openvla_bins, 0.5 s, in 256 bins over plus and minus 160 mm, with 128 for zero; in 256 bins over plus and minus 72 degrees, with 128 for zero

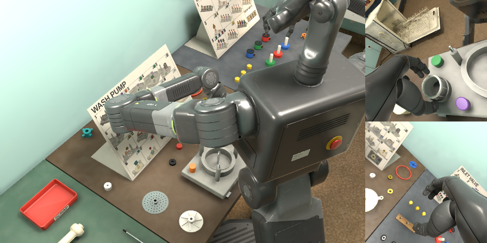R 341 -324 1385, -1 69 72, -90 -32 30, 61, tips 15 9 124, 24 85 125, 6 84 125, -9 40 66, -21 39 59. L 169 17 1376, -2 68 73, -98 -16 13, 60, tips 15 -9 124, 24 -84 125, 6 -84 125, -10 -41 65, -21 -39 59. Base. Camera 1927, 1 -69 -72

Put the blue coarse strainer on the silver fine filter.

127 132 131 128 128 128 160 128 128 128 128 128 128 128 128 128 128 128 128 128 128 128 70 85 97 128 101 98 167 128 129 128 128 126 128 128 126 128 128 128 128 128 128 128 128 128 128
